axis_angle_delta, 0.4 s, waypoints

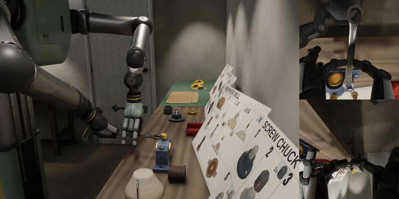R 316 23 82, 23 60 -76, -97 22 -12, 5, tips 0 -12 129, 23 102 129, 0 10 131, -23 101 131. L 420 54 82, -1 2 -100, 11 99 2, 11, tips 0 17 130, 23 -78 145, 0 -12 131, -23 -78 145. Base. Camera 676 -868 435, -20 96 -21, 98 19 -4

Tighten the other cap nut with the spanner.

right position: 1.1 0.4 -0.3; gripper: 0.4; thumb: 0.0 -0.1 0.0; index: 0.0 0.0 0.0; middle: 0.0 0.0 0.0; ring: 0.0 0.3 -0.3
left position: 1.1 0.0 -0.2; rotation: -0.49 -0.86 -0.12 0.6; gripper: 0.0; thumb: 0.0 -0.9 -0.5; index: 0.0 0.0 0.0; middle: 0.0 1.3 -0.7; ring: 0.0 0.0 0.0
base: 0.0 0.0 0.0
